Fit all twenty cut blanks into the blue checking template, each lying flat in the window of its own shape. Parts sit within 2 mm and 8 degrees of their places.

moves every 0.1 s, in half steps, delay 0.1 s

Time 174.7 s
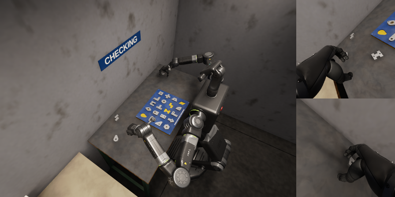C549 R532785584500600499419500559061t515509624i524585626m506584625r490541566l478539560e626716555 L469743380500600500573500432044t515483624i524424625m507424625r490460566l479461559e531719304

R476522573502546500500
R484526546502530498500
R491522521502514498500
hold
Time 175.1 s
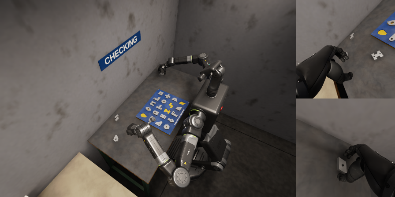C549 R529789595500600499434500576061t515509624i524585626m506584625r490541566l478539560e618718555 L469744380500600500573500432044t515483624i524424625m507424625r490460566l479461559e530719304

hold
hold
hold
hold
hold
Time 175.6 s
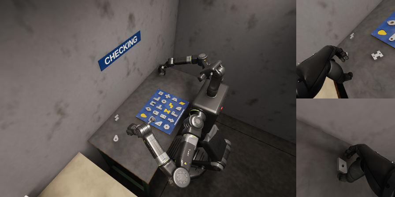C549 R528790595500600500435500576061t515509624i524585626m506584625r490541566l478539560e617719555 L469744380500600500573500432044t515483624i524424625m507424625r490460566l479461559e530718304

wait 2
R500512498t500505500i500495500m500494500
R500524498t500511500i500490500m500489500
R500522498t500512500i500489500m500488500
Rt500511500i500488500m500488500
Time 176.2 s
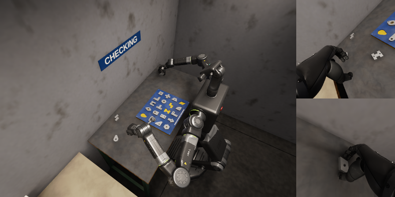C549 R528793595500600500435500576043t515517625i524576626m506575626r490541566l478539560e616720555 L469744380500600500573500432044t515483624i524424625m507424625r490460566l479461559e530719304

R500500500t500510500i500494500m500495500
Rt500499500i500493500m501500500
Rt501510497i499494498m500494497r500500499l501500499
R502494498t502523493i498488496m500487495r500500497l501500497
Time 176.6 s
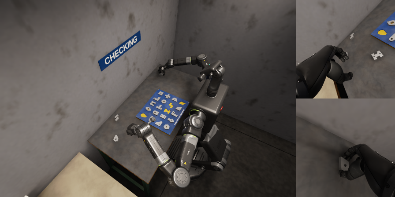C549 R528793595500600500435500576037t515520625i524571626m506572626r490541566l478539560e616720555 L469743380500600500573500432044t515483624i524424625m507424625r490460566l479461559e530718304

R506480489500490500500t503533489i498485495m499484494
R512464473500478500500i498484496r500500497
R523460447500458500500t503533489i498483495m499484494r500500497l501501497e556474504
R533466424500440500500m500483494e568476501
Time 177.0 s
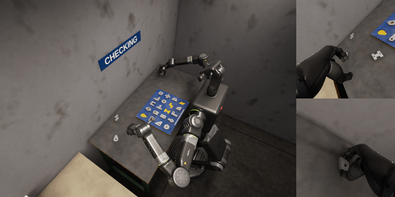C549 R529790592500600500428500570033t515522624i524570625m506570625r490540563l479539557e619719555 L469744381500600500573500432044t515483624i524424625m507424625r490460566l479461559e530719304

R541474409500428500500m500484494r500500497e575482498
R541478403500422500500t503531490i499484496m500485495r500500497l500500498e569488495
R542480401498420500500t503529491i499485496l500500498
R540480398498420500500t503528491m499486495r500501497l500500498
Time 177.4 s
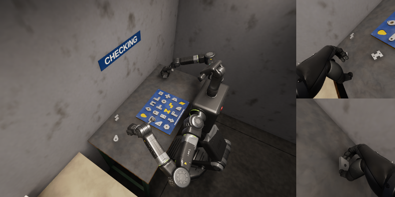C549 R537785574500600501404500530033t515522624i524570625m507570625r490540559l479540554e632715554 L469744380500600500573500432044t515483624i524424625m507424625r490460566l479461559e531718304

R542482399498420500500t502527492i498486497l500501498
R542484399498418500500t502526493i498487497m499487496
R542486399498418500500r499501499
R542486399498418500500t502525493l500501499
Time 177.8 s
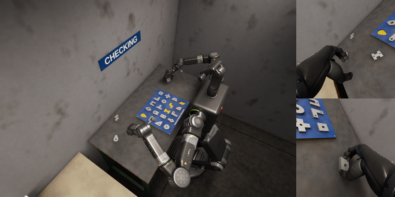C549 R545782553500600501404500471034t515522624i524570625m506570625r490541557l479541551e642715553 L469743380500600500573500432044t515483624i524424625m507424625r490460566l479461559e531718304

R542488401498420500500t502524493m500488496r500501499
R542488399498418500500t502524494i499488497r500501499
R542488399498418498500t502523494e485496504
R542488399498418498500
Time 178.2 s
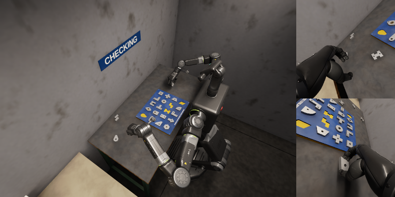C549 R552780536499600501427500431034t515521624i524570625m506570625r490542556l478541551e643715552 L469743380500600500573500432044t515483624i524424625m507424625r490460566l479461559e531718304

R540492398498418498500
R542498399498418500500
R542504401498420500500t502525493
R542506401500420498500
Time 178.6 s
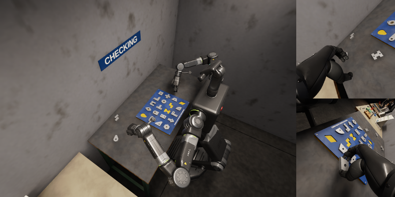C549 R560779516499600500472500404034t515521624i524570625m507570625r490543556l478541551e638716554 L469743380500600500573500432044t515483624i524424625m507424625r490460566l479461559e530719304

R542510401500420498500e428506506
R540512400500420498500
R538514410498428500500
R533516422498438500500
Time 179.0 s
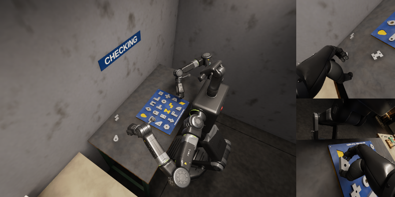C549 R568781495500600501530501405034t515521624i524570625m507570625r490543556l478541551e622718555 L469743380500600500573500432044t515483624i524424625m507424625r490460566l479461559e531718304

R526522443498454500500
R515526464500470500500
R508524485
R503518496500496500500
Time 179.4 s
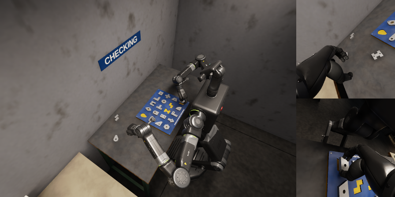C549 R571786486500600500551500414034t515521624i524570625m507570625r490543556l478541551e612722554 L469744380500600500573500432044t515483624i524424625m507424625r490460566l479461559e531718304

hold
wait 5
R499498504
hold
hold
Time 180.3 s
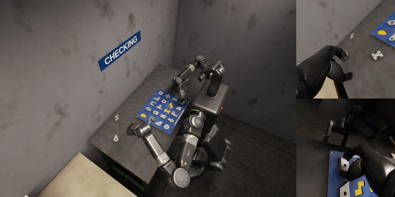C549 R571787487500600500551500414034t515521624i524570625m507570625r490543556l478541551e612722554 L469744380500600500573500432044t515483624i524424625m507424625r490460566l479461559e531718304

hold
R502504502498500502500
R502510502
R502512502498500502500
R500510502
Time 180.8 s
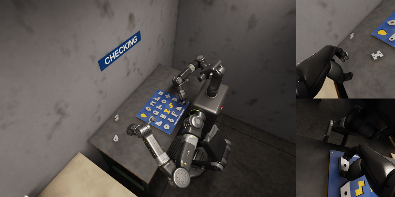C549 R571789487499600499551500414034t515521624i524570625m507570625r490543556l478541551e613723554 L469744380500600500573500432044t515483624i524424625m507424625r490460566l479461559e531718304

hold
hold
hold
R502502502t501513497i499494498m499494498 L489510507500492500500t500506500i500494500m500494500
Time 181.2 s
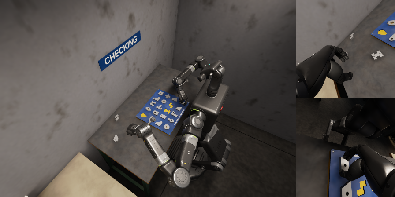C549 R571790487499600499551500414034t515521624i524570625m507570625r490543556l478541551e613724554 L469744380500600500573500432044t515483624i524424625m507424625r490460566l479461559e531718304

Rt500499500i500499500m500499500 L474524511500480500500t500508500i500491500m500491500
R500500502i500501500m500501500 L449550517500462500500
R500494502t500499500i500502500m500502500 L428568523500448500500
R500484502t500499500i500503500m500503500e498486502 L413582529500438500500
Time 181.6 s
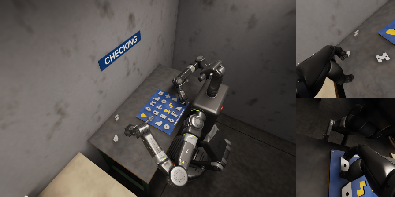C549 R571790487499600499551500414038t515519624i524571625m506572626r490543556l478541551e613724554 L461752383501600500586500449060t515490624i524415625m507416625r490460566l479461559e525715306

R499472504t500498500i500503500m500503500 L407588532500432500500
R501462510500508498500t500495500i500507500m500506500r500500503l500499503 L407592532498430502500
R503458521502520498500t500496500r500499504 L407592532498430502500
R507464539502540498500t500498500i500504500r500498507l501498506 L407590530500430502500
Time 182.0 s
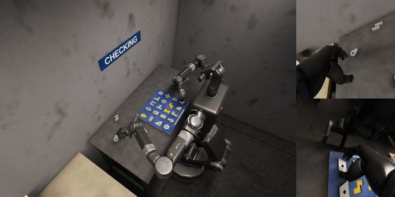C549 R571783488499600500546500411047t515515624i524578625m506577626r490542558l478541553e616720555 L443769389501600500600499491060t515491624i524415625m507415625r490460566l479461559e507711318

R511470556500556498500l500499503 L409586530500432502500e401496608
R511472568500568500500r500500504 L416578527499436504500e413502609
R512470572500572500500r500500502l500500502 L428564525497444504500
R513466570500572500500r500500502 L447548517498458502500
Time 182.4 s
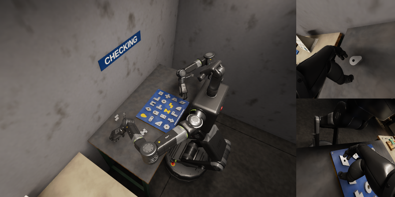C549 R573779498500600500513500401049t515515624i524579625m506578626r490541564l478540556e631716554 L429783394501600500596499528060t515491624i524415625m507415625r490460566l479461559e494710333

R513460570500574500500 L466536510500472500500
R511456570500572500500r500500502l501500502 L483520504500486502500
R513456570500572500500
R511456570500572500500
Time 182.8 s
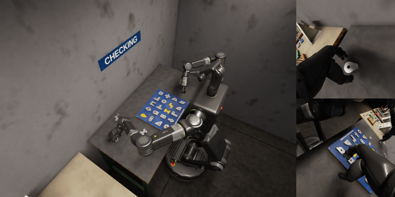C549 R576770513500600500460500408049t515515624i524579625m506578626r490541566l479539559e658713547 L422790396500600500590500544060t515491624i524415625m507415625r490460566l479461559e487713345

R513456570500574500500l500500501 L500498498500500500500
R511456570500574500500
R511456570502574500500 L500498500
R509456570502572500500e553504463
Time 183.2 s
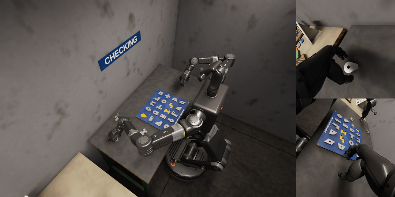C549 R578762527500600499421500439049t515515624i524579625m506578626r490541566l479539560e672711538 L423790396500600500590500544060t515491624i524415625m507415625r490460566l479461559e487713345

R509456570502572500500
R509456570500572500500
R511458570500574500500
R510456572500574500500
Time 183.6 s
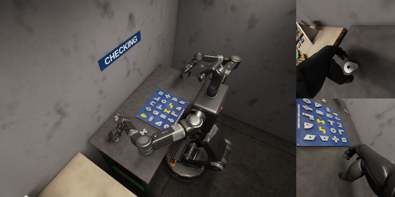C549 R580755539500600500403500476049t515515624i524579625m506578626r490541566l479539560e678712533 L423790396500600500590500544060t515491624i524415625m507415625r490460566l479461559e487713345

R511456570500572500500
R510458564500566500500e505500495
R507464555500558500500e498504502
R505474541502544500500
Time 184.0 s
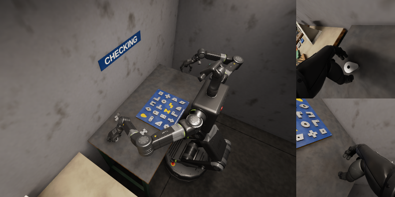C549 R582747552500600500402500522049t515515624i524579625m506578626r490541566l479539560e681711530 L423790396500600500590500544060t515491624i524415625m507415625r490460566l479461559e487713345

R502482527500528500500
R502492512500514500500
hold
hold
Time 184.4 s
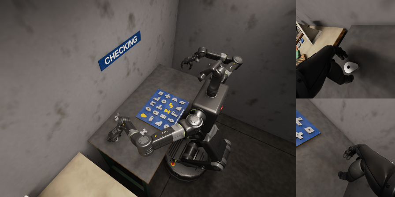C549 R583744556499600500408500539049t515515624i524579625m506578626r490541566l479539560e680712531 L423790396500600500590500544060t515491624i524415625m507415625r490460566l479461559e487713345

hold
hold
hold
R498500498 L500498498
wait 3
L500514498t500496500i500503500m500503500
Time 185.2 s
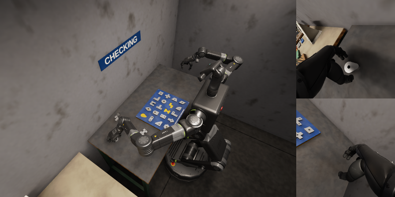C549 R583744556499600500408500538049t515515624i524579625m506578626r490541566l479539560e680711531 L423790396500600500590500544060t515491624i524415625m507415625r490460566l479461559e487713345

L503524496t500490500i500509500m500508500
L502524498t500487500i500513500m500512500
Lt500488500i500512500m500512500
Lt500490500i500511500m500511500
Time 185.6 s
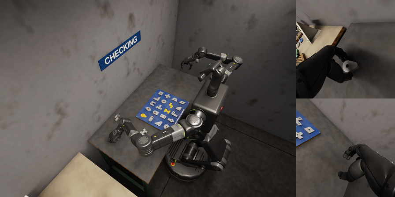C549 R583744556499600500408500538049t515515624i524579625m506578626r490541566l479539560e680711531 L423793395500600500590500544038t515479624i524427625m507427625r490460566l479461559e487715345

Lt500496499i499501500m500502499
Lt502484496i498506498m499506497r500500497l500499498
L500494500500502500500t503471491i498511497m499511495l501500497
L507480509500510500500t503470490i498514496m499513495r500500497
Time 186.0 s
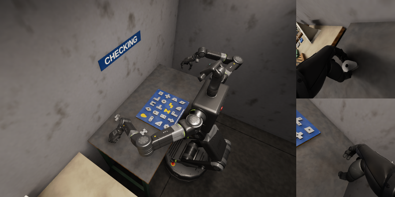C549 R583744556499600500408500538049t515515624i524579625m506578626r490541566l479539560e680711531 L423793395500600500590500544034t515477624i523428625m506428625r490460564l479461558e487715345

L517464521500522500500t503469489i498518495m500517494r500500497l501500498
L537460541500542500500r500500497l500500498
L551466557500562500500t502470489l500500498e516484470
L563472569502574500500r500500497l500500498e516486472
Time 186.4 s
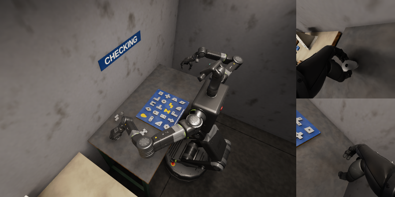C549 R583744556499600500408500538049t515515624i524579625m506578626r490541566l479539560e680711531 L428788400500600500597500526032t516476624i523429625m506429625r490460561l479461555e488713342

L567478572502578500500e516490474
L569482574500580500500t502471490i498517496m499516495r500499497l500499498e513494478
L565482575500580500500t501472491i499516496m499515495l500499498e508492487
L566482576500582498500t501473491e503490496
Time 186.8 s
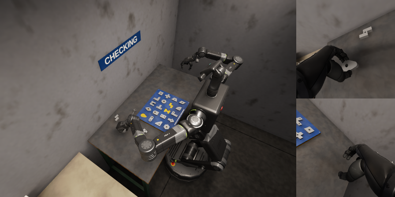C549 R583744556499600500408500538049t515515624i524579625m506578626r490541566l479539560e680711531 L441784414500600499597500475032t515476624i524429625m506429625r490460558l479460553e491711337

L566484576502582498500i498515496m500514495r500499499l500499499e500490500
L566484576502582498500t501475492i498513497m501514496l500499499e495488507
L566486576502580500500t501476493m501513496r499499499e489490519
L566486576502580500500t501477493r499499499l500499499e481484534
